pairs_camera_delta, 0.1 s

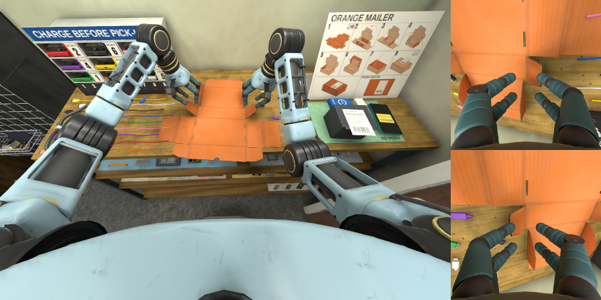R 105 -196 595, -24 37 90, -97 -16 -20, 31, tips 19 -24 132, 19 23 131, -19 23 131, -19 -23 131. L -137 -208 602, 25 41 88, -96 4 26, 32, tips 19 25 132, 19 -23 131, -19 -23 131, -19 23 131. Base. Camera 1352, 0 -48 -88

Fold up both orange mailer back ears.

R: position x=+21 y=+3 z=+2 rotation rx=-0.1 ry=-3.1 rz=+1.7 grip=-4 thumb thumb_x=+0 thumb_y=+5 thumb_z=-2 index index_x=+0 index_y=+0 index_z=+0 middle middle_x=+0 middle_y=+0 middle_z=+0 ring ring_x=+0 ring_y=+0 ring_z=+0 | L: position x=-21 y=+0 z=+3 rotation rx=-0.1 ry=+2.6 rz=-1.4 grip=-6 thumb thumb_x=+0 thumb_y=-6 thumb_z=-1 index index_x=+0 index_y=+1 index_z=+1 middle middle_x=+0 middle_y=+0 middle_z=+0 ring ring_x=+0 ring_y=-1 ring_z=+1 | base forward=+0 left=+0 turn_left=+0.0
